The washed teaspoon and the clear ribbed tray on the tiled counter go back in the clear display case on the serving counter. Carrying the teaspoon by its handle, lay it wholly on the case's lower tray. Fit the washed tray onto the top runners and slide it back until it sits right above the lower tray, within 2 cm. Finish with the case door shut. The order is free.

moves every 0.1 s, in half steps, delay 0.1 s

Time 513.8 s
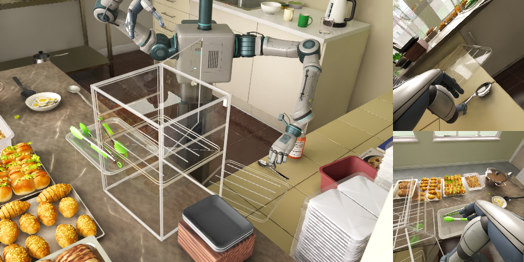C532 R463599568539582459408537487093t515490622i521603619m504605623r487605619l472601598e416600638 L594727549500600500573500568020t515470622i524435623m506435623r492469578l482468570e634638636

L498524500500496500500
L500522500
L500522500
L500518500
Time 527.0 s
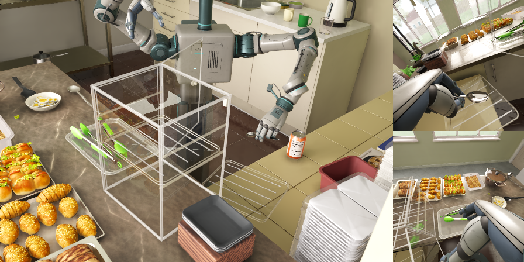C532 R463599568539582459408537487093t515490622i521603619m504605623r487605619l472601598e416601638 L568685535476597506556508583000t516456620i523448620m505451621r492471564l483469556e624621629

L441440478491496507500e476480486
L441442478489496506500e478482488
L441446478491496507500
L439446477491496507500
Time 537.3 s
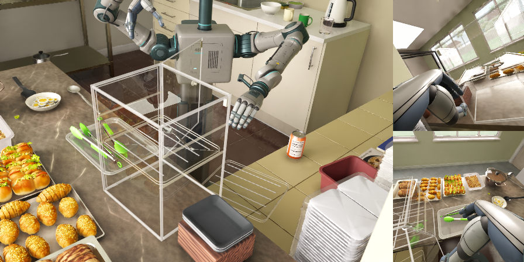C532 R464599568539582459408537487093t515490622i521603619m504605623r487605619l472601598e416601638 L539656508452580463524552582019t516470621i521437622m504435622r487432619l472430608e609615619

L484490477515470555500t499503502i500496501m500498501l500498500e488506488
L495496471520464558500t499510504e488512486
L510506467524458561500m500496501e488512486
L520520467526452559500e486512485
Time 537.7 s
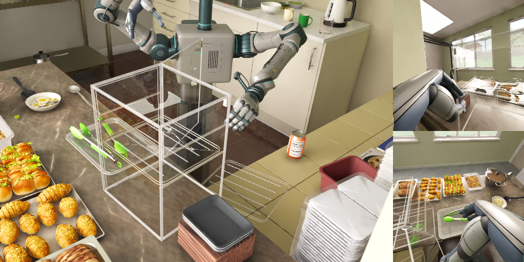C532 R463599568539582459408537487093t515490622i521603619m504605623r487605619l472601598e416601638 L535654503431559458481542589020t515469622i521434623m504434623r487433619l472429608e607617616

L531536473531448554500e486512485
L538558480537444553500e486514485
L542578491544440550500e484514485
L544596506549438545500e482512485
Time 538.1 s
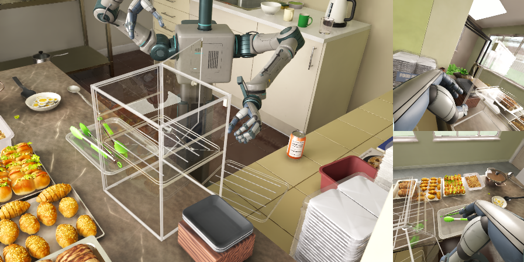C532 R463599568539582459408537487093t515490622i521603619m504605623r487605619l472601598e416601638 L541661497430543443441509580024t515472622i521433623m504433623r487433619l472428608e605619614

L543608524554438540500e482512485
L548616541559436535500e486512487
L561618559562434527500
L577610572564432519500
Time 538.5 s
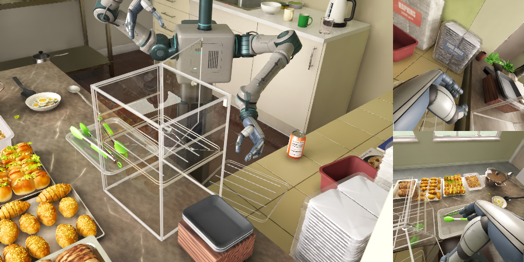C532 R463599568539582459408537487093t515490622i521603619m504605623r487605619l472601598e416600638 L552684502446549431416461538024t515472622i521433623m504433623r487433619l472428608e602622611

L586592580563434513500
L581568581557440510500
L571550579553446509500
L557538579551452509500
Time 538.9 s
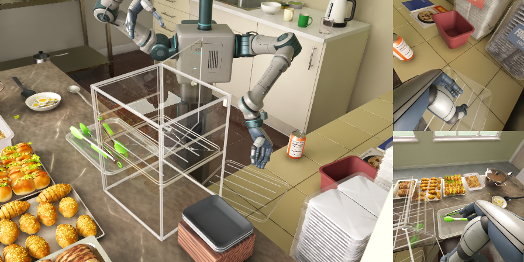C532 R464599568539582459408537487093t515490622i521603619m504605623r487605619l472601598e416601638 L571705519472574439419448474024t515472622i521433623m504433623r487433619l472428608e602624610

L540526572545460510500
L526516563539468511500
L517510554533474510500
L511504541525480508500
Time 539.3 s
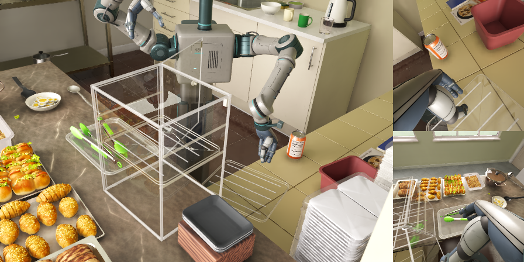C532 R463599568539582459408537487093t515490622i521603619m504605623r487605619l472601598e416601638 L580713538482591463439460431024t515472622i521433623m504433623r487433619l472428608e604626611

L505500527517486507500
L502500514510492504500
hold
hold
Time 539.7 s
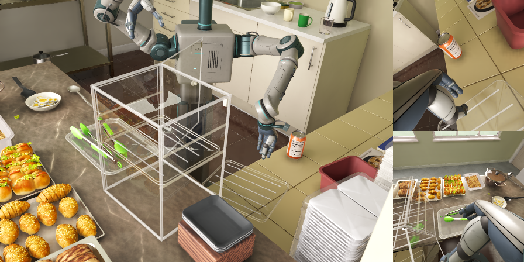C532 R464599568539582459408537487093t515490622i521603619m504605623r487605619l472601598e416600638 L581713544481594471448466422024t515472622i521433623m504433623r487433619l472428608e605627611

hold
L500516500504500499500
L498534500507500495500
L498554498512500492500
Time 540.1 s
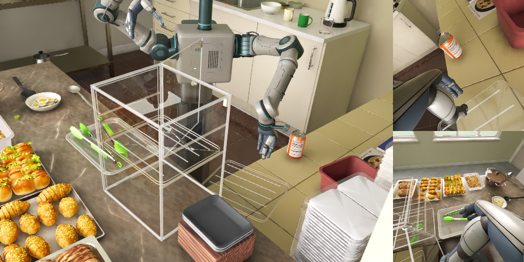C532 R464599568539582459408537487093t515490622i521603619m504605623r487605619l472601598e416600638 L581715544482595473448468421024t515472622i521433623m504433623r487433619l472428608e603629609

L499564496514500490500
L498562498512500492500
L498552498507500495500
L500542500
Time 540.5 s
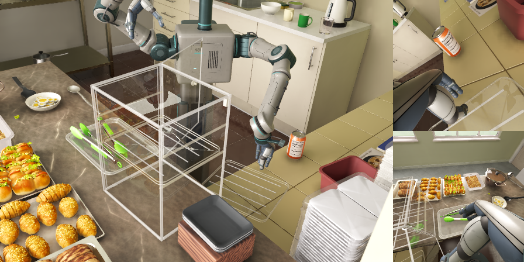C532 R463599568539582459408537487093t515490622i521603619m504605623r487605619l472601598e416600638 L581727544487597481446477419024t515472622i521433623m504433623r487433619l472428608e596636605

L500530500
L500516500
hold
hold
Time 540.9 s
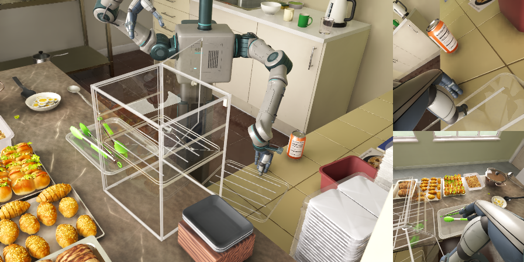C532 R463599568539582459408537487093t515490622i521603619m504605623r487605619l472601598e416600638 L581733544489598482446479419023t515472622i521434623m504434623r487433619l472428608e594641603

hold
Lt500494499i500506499m500504500r500505500l500501500
hold
Lt500495500m500504500r500505500l500501500
Lt500497500m500503501r500505500l500502500
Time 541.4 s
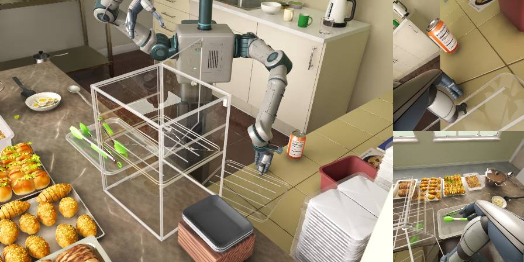C532 R463599568539582459408537487093t515490622i521603619m504605623r487605619l472601598e416601638 L581733544489598483446479419014t515467622i521439622m504438622r487437619l472429608e594641603

Lt500497500m500503501r500505500l500502500
Lt500496500i500499501m500503501r500505500l500502500
Lt500501500i500496501m500504501r500505500l500502500
L500502500m500504500r500505500
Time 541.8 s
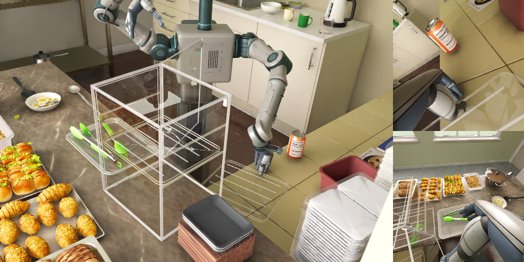C532 R463599568539582459408537487093t515490622i521603619m504605623r487605619l472601598e416600638 L581733544488598483446479419009t515465622i521439622m504442623r487442619l472431608e594641603

Lm500505500r500505500l500502500
Lt500495499i500499500m500500499r500501500l500512499
Lt501490497i500503499m500501499
Lt501484495i500506499m500502499
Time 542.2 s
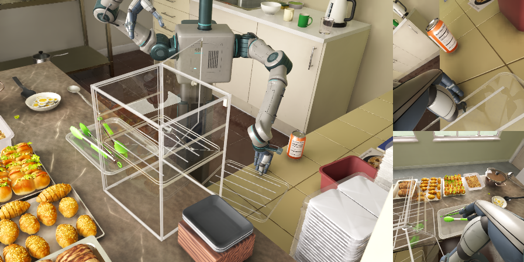C532 R463599568539582459408537487093t515490622i521603619m504605623r487605619l472601598e416600638 L581733544488598482446479419007t515465622i521439622m504446622r487447620l472440608e594641603

Lt502485494i500507499m500503499
Lm500504498r501503499
Lt501487495i499504499m500507497r501505498l500503500
L502500500t501487495i499504499m500508497
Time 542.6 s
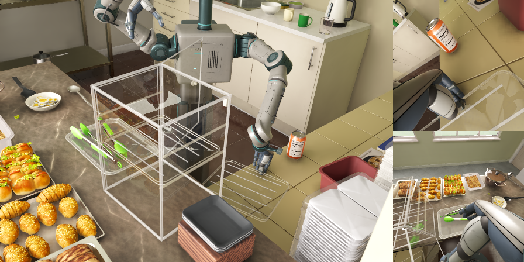C532 R463599568539582459408537487093t515490622i521603619m504605623r487605619l472601598e416600638 L581733544488598483446479419000t516460621i521445621m504446623r488446620l472444607e594641603

Lt501486495
Li500503499r500503499
Lt502485494
hold
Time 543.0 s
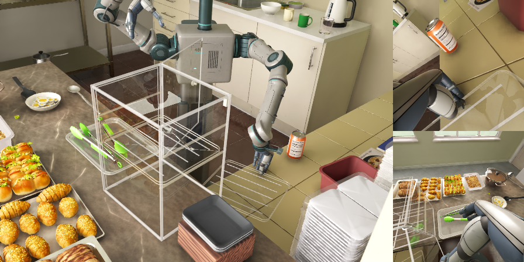C532 R463599568539582459408537487093t515490622i521603619m504605623r487605619l472601598e416600638 L581733544488598483446479419000t515460621i520446621m503446623r487447619l472447607e594641603

L493500505500496500500
L483500517500490500500
L468500531500482500500
L456500541502474500500t502486494m501508496
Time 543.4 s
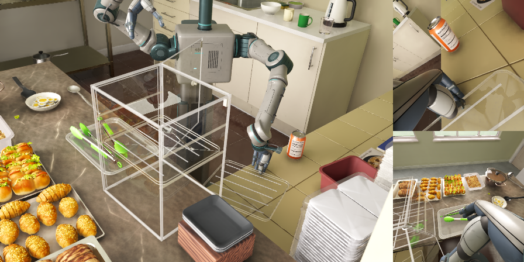C532 R464599568539582459408537487093t515490622i521603619m504605623r487605619l472601598e416600638 L579733545489598482448479417000t515460621i520446621m503446623r487447620l472447607e595640604

L452500542502470500500
L452500540500470500500
L453502538500470500500
L453502536502470502500
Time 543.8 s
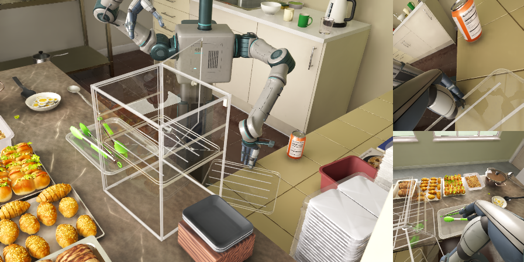C532 R463599568539582459408537487093t515490622i521603619m504605623r487605619l472601598e416600638 L568733555494598480469479407000t515460621i520445621m503447623r487447619l472447607e598639605

L451502534502468502500
L452502532500470500500
L457502527500474500500
L466502520502480502500
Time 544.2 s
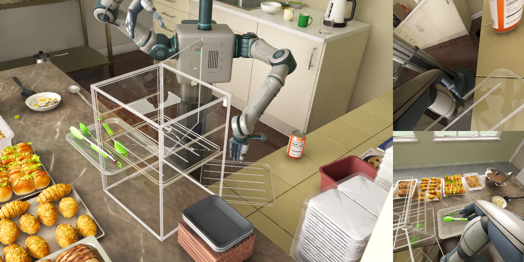C532 R464599568539582459408537487093t515490622i521603619m504605623r487605619l472601598e416600638 L559733562498598479488479403000t515460621i520446621m503447623r487447619l472447607e599639605

L480502513502486502500
hold
Lt501486494m502509496
L500500500
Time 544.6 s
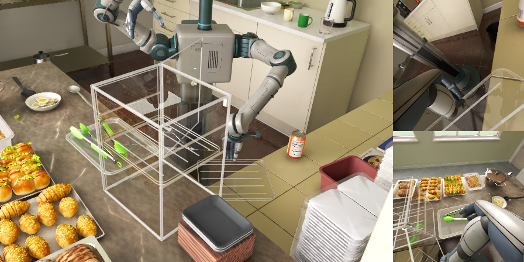C532 R463599568539582459408537487093t515490622i521603619m504605623r487605619l472601598e416600638 L554734565500598479499479402000t515460621i520446621m503447623r487447619l472447607e599640605

hold
Lt500493497i500502499m500504498r500501500
Lt499500500i499500500m499500500r500499500
Lt500502500i500498501m499498500r500498500l500498500
Lt500504500i500496501m499496500r500496500l500495501
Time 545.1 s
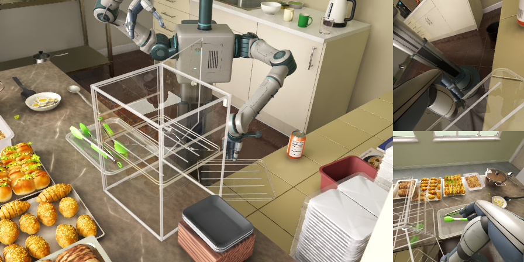C532 R463599568539582459408537487093t515490622i521603619m504605623r487605619l472601598e416600638 L554733565499598479499479402002t515462622i520444621m504445623r487447619l472447607e599640605

Lt500510500i500490501m499484501r500489500l500485501
Lt500515500i500486501m500483499r500485500l500483501
Lt500512500i501488500m500488499l500489500
Li501493500r500491500l501492499
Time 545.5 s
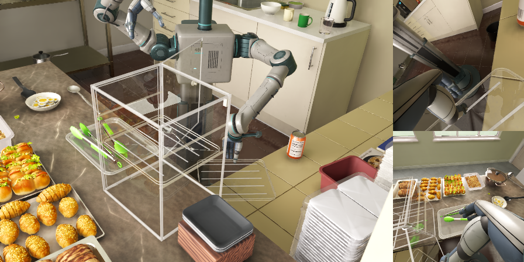C532 R463599568539582459408537487093t515490622i521603619m504605623r487605619l472601598e416600638 L554734565499598479499479402030t515475622i520431623m504429623r487432620l472430608e599640605

hold
hold
L500500500494500499500l501500500
L502502502486500500500l500502500
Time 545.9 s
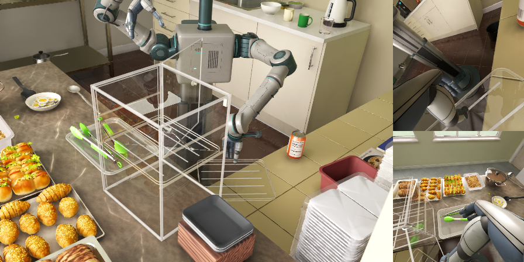C532 R463599568539582459408537487093t515490622i521603619m504605623r487605619l472601598e416600638 L554734565500597478499478403034t515477621i521428623m504428623r487427620l473426607e600640606

L504502503476498500500l500501500e524482512
L501502504466498498500
L501502506460498499500l500500501
L501504506457498501500
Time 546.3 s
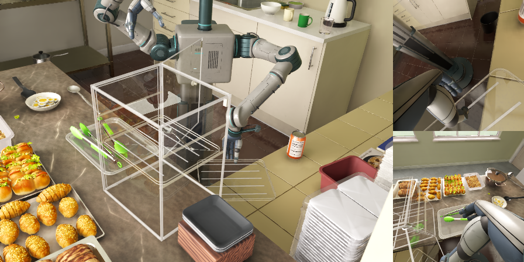C532 R463599568539582459408537487093t515490622i521603619m504605623r487605619l472601598e416601638 L555734565501589454500454411034t515477621i521428623m504428623r487427620l473427608e607636610

L503504505458498499500l500499500
L503504505458498499500
L501504504457498501500
L501506504457498501500
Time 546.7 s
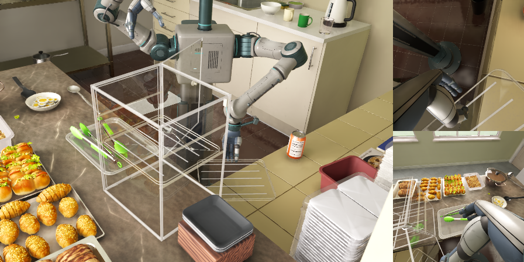C532 R464599568539582459408537487093t515490622i521603619m504605623r487605619l472601598e416601638 L555734565502573431500431427034t515477621i521428623m504428623r487427620l473426608e611633613

L503506505458498499500
L504508503460498499500e506516501
L500508500459498501500e506526499
L501506494460498499500
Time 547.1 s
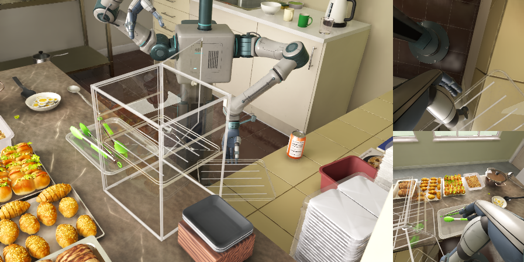C532 R463599568539582459408537487093t515490622i521603619m504605623r487605619l472601598e416601638 L555735565503548412501412452034t515477621i521428623m504428623r487427620l473426608e613634614

L502508488462500499500
L501508484465500500500
L501508480468500498500
L502508474468500498500
